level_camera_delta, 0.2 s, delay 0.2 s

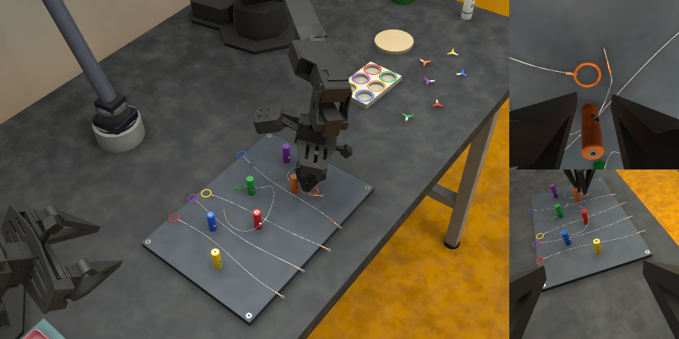R -247 626 465, 65 58 49, 57 6 -82, 66. L 39 791 717, -21 98 -6, -17 -10 -98, 23. Camera 819, -5 72 69, 100 7 0

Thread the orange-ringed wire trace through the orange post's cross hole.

R500500500500500500500 L509499490503483489492
